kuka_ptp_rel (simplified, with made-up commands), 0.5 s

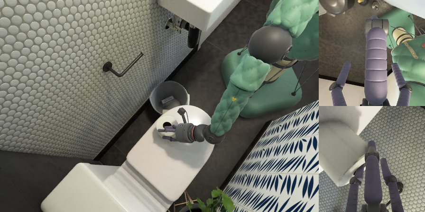R joints 54 66 23 45 -101 53 -11, 331 -794 597, -31 -74 -59, 69 -61 40, 39. L joints -8 4 16 110 -24 56 23, 430 180 994, 0 0 -100, 0 -100 0, 102. Torso joints 161. Camera 493 -793 1460, -32 0 -95, 21 98 -7

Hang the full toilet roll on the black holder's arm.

R: PTP_REL {A1 -0.48, A2 -4.68, A3 1.57, A4 3.44, A5 0.11, A6 0.42, A7 0.35}
R: GRIP(27.7)
L: PTP_REL {A1 0.06, A2 -0.04, A3 0.00, A4 0.04, A5 0.01, A6 -0.03, A7 -0.06}
